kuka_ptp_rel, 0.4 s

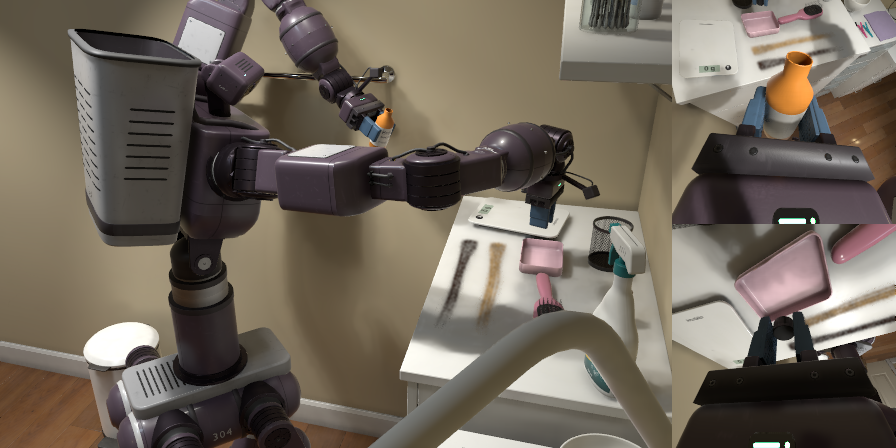R joints 85 81 -71 77 100 -86 -103, 682 -479 106, 1 3 -100, -88 -47 -2, 23. L joints 165 32 -135 125 128 26 -164, 482 -134 249, 26 -83 -49, -95 -30 1, 40. Torso joints 203. Camera -307 -1458 741, 40 81 -43, 89 -46 -3

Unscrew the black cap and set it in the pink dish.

R: PTP_REL {A1 -3.70, A2 -2.70, A3 -0.95, A4 -2.79, A5 -2.27, A6 3.15, A7 6.81}
R: GRIP(0.4)
L: GRIP(30.9)
